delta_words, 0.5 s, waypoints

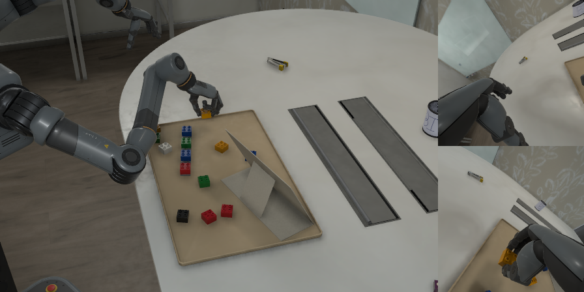R -49 1083 1567, 1 100 0, 98 -1 21, 25, tips 16 26 123, 25 68 125, 6 68 124, -13 40 61. L -258 913 1741, 0 100 0, -68 0 -73, 96, tips 17 13 122, 29 -106 123, 6 -107 125, -18 -107 121. Camera 2225, 0 62 79, 100 0 0

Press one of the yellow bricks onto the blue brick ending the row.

R left 61 down 13 near 28 tipnear 1 cw 12 close 15t505536485i498480494m500482492r500501497 L right 0 tipaway 0
